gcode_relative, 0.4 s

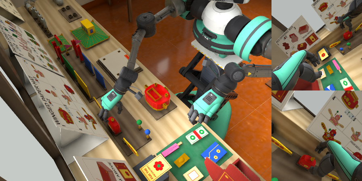R 711 22 125, 7 1 -100, 100 0 7, 55, tips 15 12 124, 24 82 125, 6 82 125, -10 40 66, -21 39 60. L 486 311 265, 6 1 -100, -100 0 -6, 21, tips 15 -29 124, 24 -65 125, 6 -65 125, -10 -40 66, -21 -39 60. Base. Camera 921 594 1057, -32 -53 -79, -82 57 -5

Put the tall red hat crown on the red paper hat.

T1 G91 G1 X2.5 Y0.4 Z-14.9 A0.0 B0.0 C0.0 S55.2
T2 G91 G1 X0.0 Y0.0 Z0.0 A0.0 B0.0 C0.0 S21.5
